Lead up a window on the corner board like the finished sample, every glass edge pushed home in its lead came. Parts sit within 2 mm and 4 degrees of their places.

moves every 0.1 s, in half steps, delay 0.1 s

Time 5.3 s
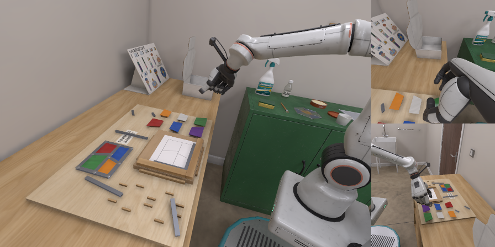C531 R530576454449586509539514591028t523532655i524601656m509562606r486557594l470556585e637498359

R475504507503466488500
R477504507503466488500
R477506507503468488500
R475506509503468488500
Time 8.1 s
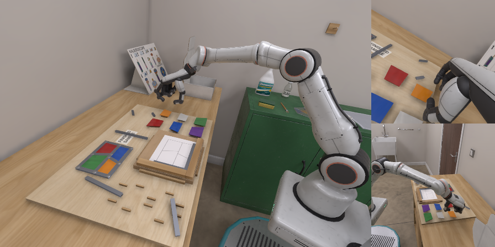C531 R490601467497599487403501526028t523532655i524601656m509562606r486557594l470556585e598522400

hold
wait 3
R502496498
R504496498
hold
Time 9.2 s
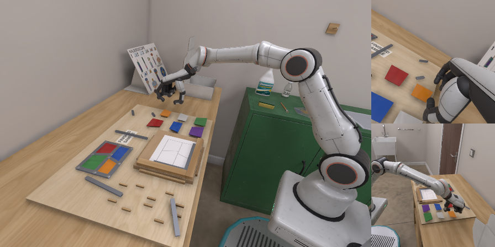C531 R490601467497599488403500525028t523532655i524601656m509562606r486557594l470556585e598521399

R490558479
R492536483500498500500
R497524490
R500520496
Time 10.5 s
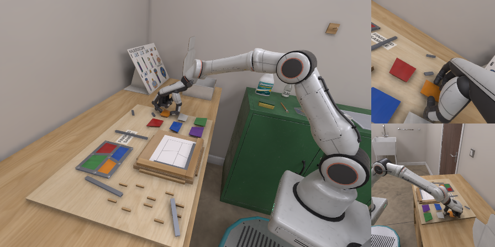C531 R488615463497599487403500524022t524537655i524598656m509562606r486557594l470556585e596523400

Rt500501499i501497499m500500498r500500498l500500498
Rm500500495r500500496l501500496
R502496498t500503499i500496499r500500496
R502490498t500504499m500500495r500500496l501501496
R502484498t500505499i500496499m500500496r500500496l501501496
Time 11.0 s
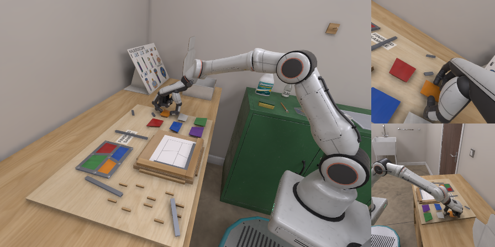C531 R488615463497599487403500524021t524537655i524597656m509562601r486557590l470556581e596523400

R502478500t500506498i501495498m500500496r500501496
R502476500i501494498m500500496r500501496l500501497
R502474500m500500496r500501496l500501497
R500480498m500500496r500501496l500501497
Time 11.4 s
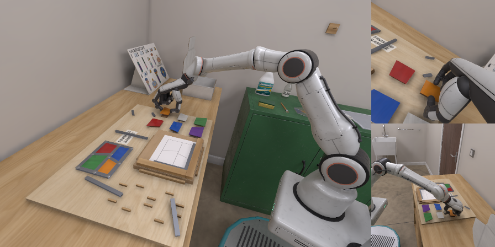C531 R488612463497599488403500524021t524537655i524597656m509562597r486557586l470557578e596523399

Rm500501496l500501497
Rm500501497r499502498
hold
Rm500501498r499502498l500501499
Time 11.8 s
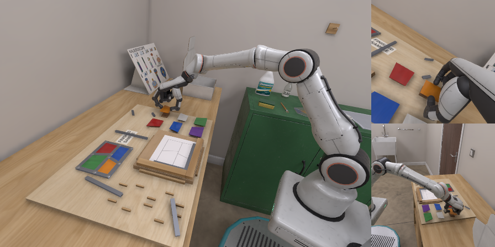C531 R488609463497599487403500524021t524537655i524597656m509563590r486559581l469559573e597522399

R503494492
R506486481
R509480457
R512480427500498500500
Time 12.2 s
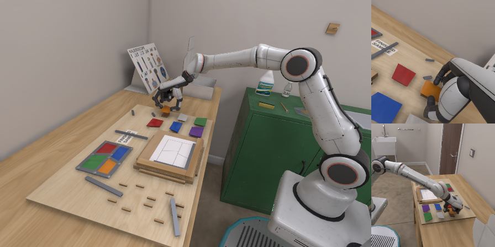C531 R488608460497599488403500524022t524537655i524597656m509564589r485561580l469560572e597521398

R513486407
R515492403
R515496399498500500500
R515496399
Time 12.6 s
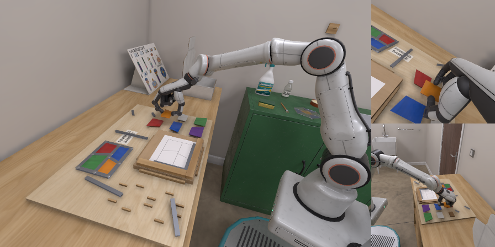C531 R491606441497599488403500523022t524537655i524597656m509564589r485561580l469560572e603512387

R515498401
R517498401498498500500
R517498401
R515498399
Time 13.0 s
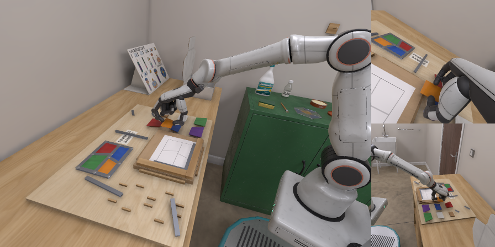C531 R494605422496599487403499523022t524537655i524597656m509564589r485561580l469560572e611505376

R515498399
R515498403
R515500403
R515504399496498500500
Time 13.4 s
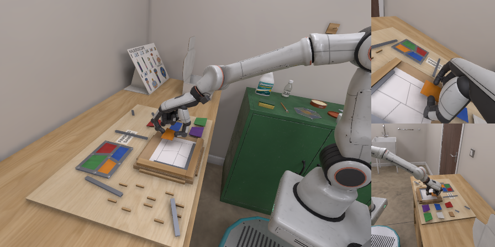C531 R497606397497599487403500523022t524537655i524597656m509564589r485561580l469560572e619501366

R515510405
R514516415
R511520435
R509520459
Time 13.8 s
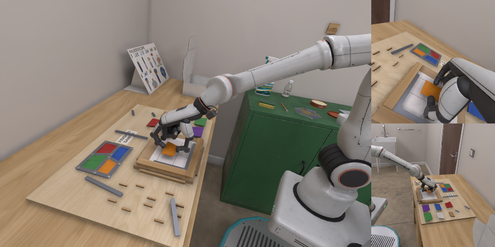C531 R500609378497599487403500523022t524537655i524597656m509564589r485561580l469560572e625500361

R504518478
R503514492
R500508496
R499502492
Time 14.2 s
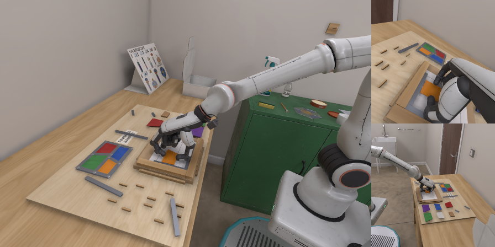C531 R500613374497599486403500522022t524537655i524597656m509564589r485561580l469560572e624500360

R500500486
R500500486
R499500490
hold
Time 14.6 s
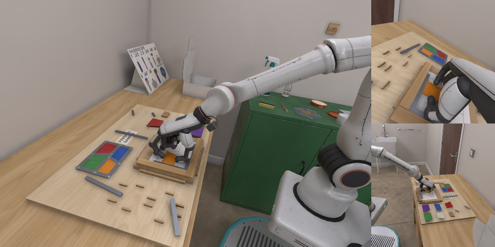C531 R500613371497599486403500522022t524537654i524597656m509564589r485561580l469560572e624500360

hold
Rt503505499i501496499m500500502r500500501l501499501
hold
Rt501503499i500498499m500500501
Rt499500500i500499500m500500498r500500499l500501499
Rt499499500i500501500m500500498
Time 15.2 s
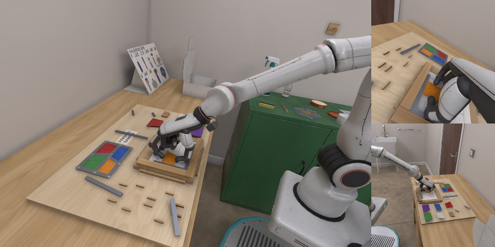C531 R500613371497599486403500522022t523537654i524597656m509564590r486560581l469559573e624500360

Rt500498500i500502500
Rt500497500i499503500
R502498500t500496501i499503500
Rt500495501i500504500
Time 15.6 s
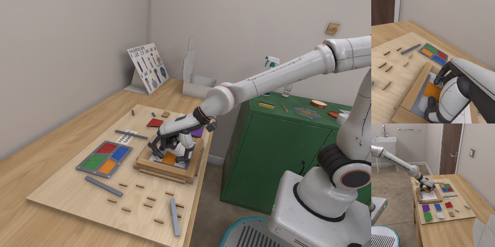C531 R500613370497599486403500522024t522536654i524598656m509564589r486560580l468560572e624500360

hold
Ri500501500
Rt500497500
R504498500500500496500i500499500
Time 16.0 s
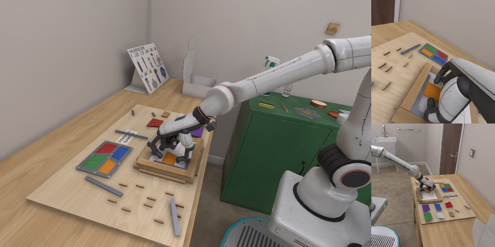C531 R499613371497599486403500522029t522533654i523602656m509564589r486560580l468560572e624500360

R502496500504498484500
R500494502507498477500
R500492504509500475500t499500500
R500492504509500475500t500502500
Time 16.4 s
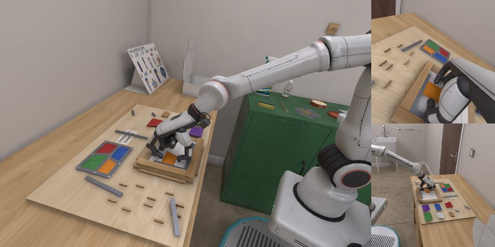C531 R500612371507599488403510522031t522530654i524601656m509564589r486560580l468560572e620500360

R498492504507500475500l499500500
R504494500506500481500
R514498498503498490500
R523500497
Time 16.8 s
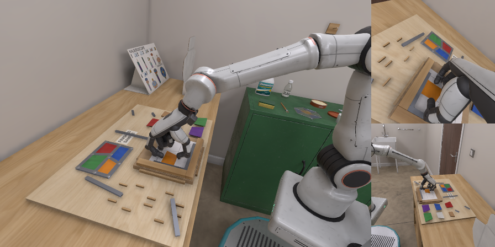C531 R501610372525597494406526523029t522532654i524601656m509564589r486560580l467560572e613502360

R525500495l501500500
R527500495
R527500495
R525500495i499501501l501500500
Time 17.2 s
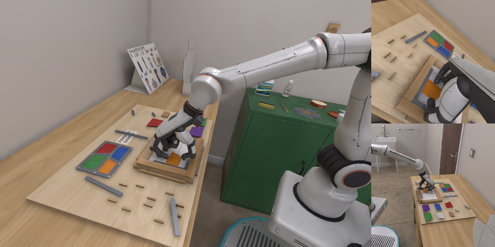C531 R506610371525597494406526522029t522532654i524601656m509564589r486560580l468560572e617501360

R523500495
R521500496
R519502496
R515502496i500499500
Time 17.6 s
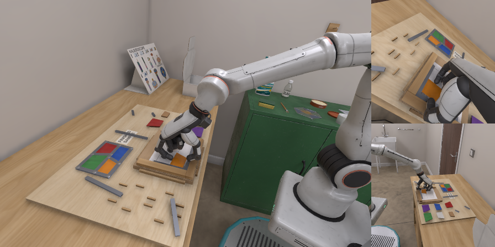C531 R510610370525597494406525522030t522532654i523602657m509564589r486560580l468560572e621500359

R514502498
R512502497
hold
R504498500
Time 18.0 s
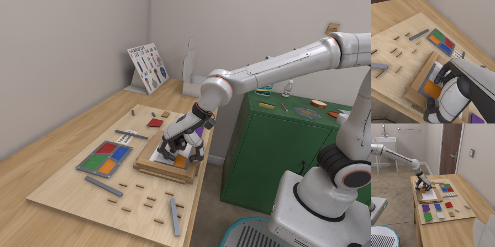C531 R512610369525597494406525522030t522532655i523602657m509564589r486560580l468560572e623500359

R498492500
R496484502i500497499
R494474501i500498499m500500501r500500501l500499501
R496476502t501500500i500500499m500499508r500499502l501498505
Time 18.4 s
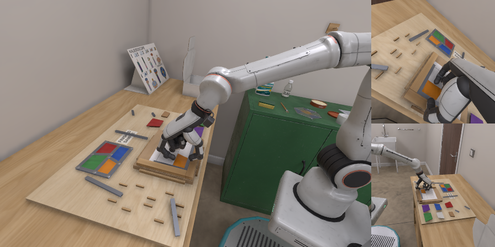C531 R511608369526597494406526522029t522532655i523601656m509564589r486560580l468560572e623500359

R500486502i500501500r501498509l501497507
Rm500500508r500498506l501499504
Rm500500508l501498505
Rm500499507r499500503l501498504
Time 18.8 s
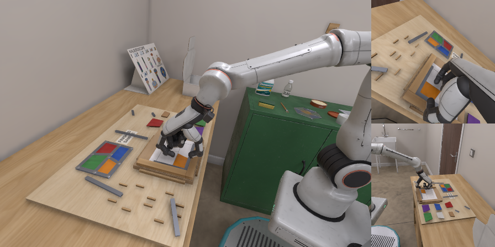C531 R511606369525597494406526522029t523532655i523601656m509563597r486558587l469557578e623500359

Rm500499505l501498504
Rr500500503l501500503
R502500502r500500503
Rm500500501r500500503
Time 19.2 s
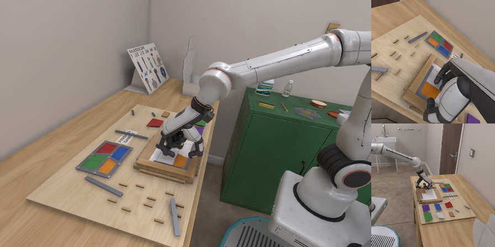C531 R511606369526597494406526522028t523532655i523601656m509562605r486558590l470555583e623500359

Rl500500501
Rr500499502
hold
B501500501
B505500509
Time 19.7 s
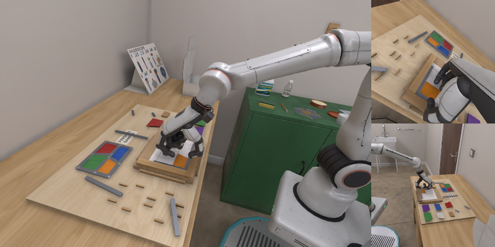C531 R511606369526597494406526522028t523532655i523601656m509562606r486557594l469555585e623500359

B513501524
B523503541
B531504555
B536505564
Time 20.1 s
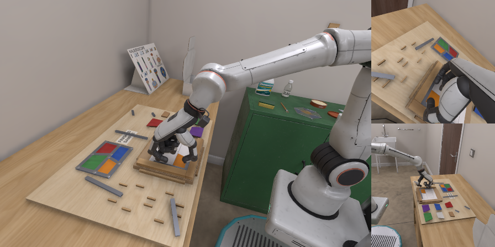C531 R503606360525597496404526514028t523532655i523601656m509562606r486557594l469555585e618500359

B538505568
B536505564
B532504559
B525503547
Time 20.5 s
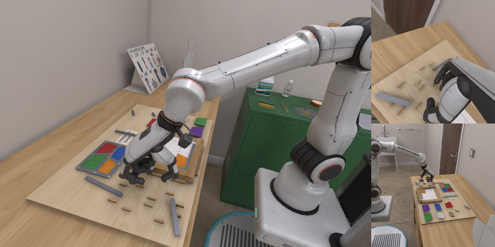C531 R489606337526596502404526495028t523532655i523601656m509562606r486557594l469555585e602500359

B517502532
B508501515
hold
hold
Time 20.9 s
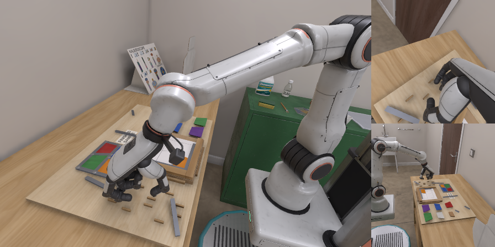C531 R485606327526596504404526487028t523532655i523601656m509562606r486557594l469555585e594500357

hold
hold
hold
hold
R501496506500512502500t501508500i500495500
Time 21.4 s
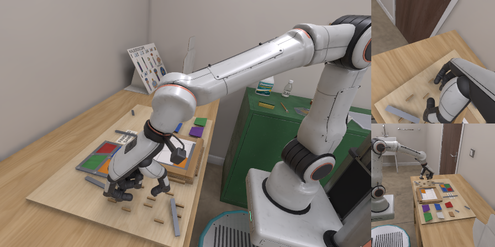C531 R485606327526597504404526487028t523532655i523601656m509562606r486557594l469555585e594500357

R501494510500524502500t501513500i501490500
R502494516500530502500t501513500i501489501
R502496522500534504500t501505500
R498498532500538504500t500499499i500498499m500500499r500501498l501500499
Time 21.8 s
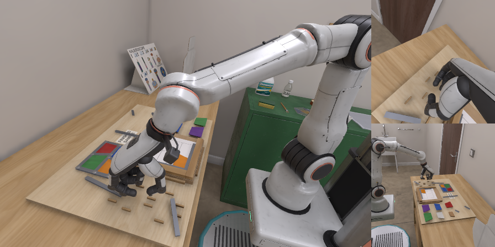C531 R485605329525597499403525505010t524545655i524591657m509562605r486557594l469555585e595499357

R498498538502538504500t500494500i501497500m500501500r500501500l501500500
R499498546502538504500t500500501i501496500m500500501
R498498554502538502500t500504500m500500501r500500501
R497498564502538502500t500504499i500497499
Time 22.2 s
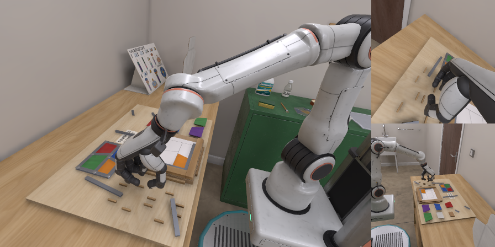C531 R484605338520598492408522533011t524543655i525587657m509562606r486557594l470555585e598499358

R496500568504536502500t501509496i501492496m500500496r500500497l500501497
R495500576504536502500t500499500i500499500m499500500r500499500l500501500
R495500584504538502500t500503499i500496499m500500498r500500498l500500499
R494498590504538502500t500498502i499504502m500500502r500500502l500499501
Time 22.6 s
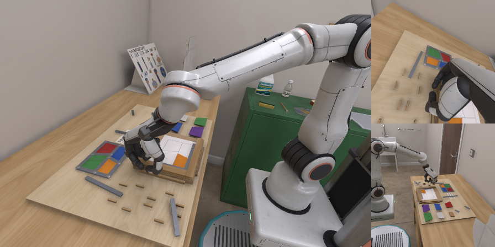C531 R483605350516598488418520554001t525549653i526582655m509562603r486557592l470556583e598499359

R494498592504538502500r500500501
R493500594506538503500t500499501
R494500592506538501500
R494498592506536501500
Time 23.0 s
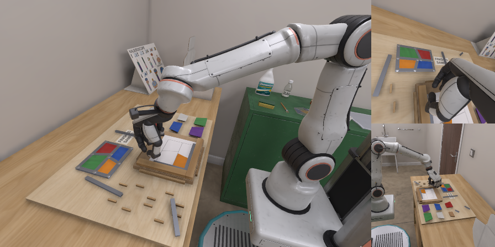C531 R481605369510598486437517576005t525547654i525586657m509562605r486557594l470555584e596499361

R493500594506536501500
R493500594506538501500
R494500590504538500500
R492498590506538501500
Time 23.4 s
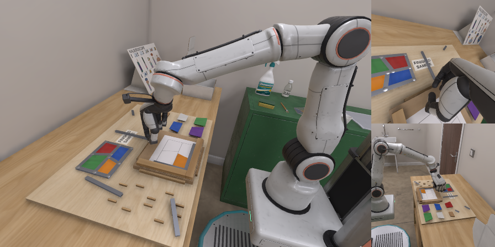C531 R479605391505599486464515592005t525547654i525586657m509562605r486557594l470555584e590501363

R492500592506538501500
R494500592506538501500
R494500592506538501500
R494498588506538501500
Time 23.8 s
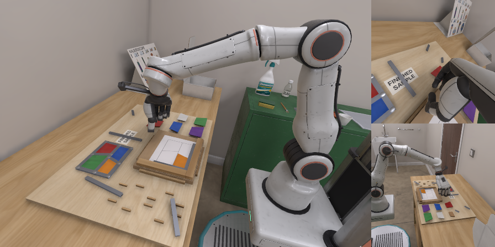C531 R477605409501599488488512599005t525547654i525586657m509562605r486557594l470555584e581503367

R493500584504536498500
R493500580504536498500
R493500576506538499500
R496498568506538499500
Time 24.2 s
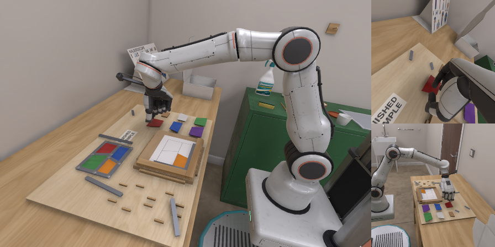C531 R475605429498600491520509598005t525547654i525586657m509562605r486557594l470555584e571508373

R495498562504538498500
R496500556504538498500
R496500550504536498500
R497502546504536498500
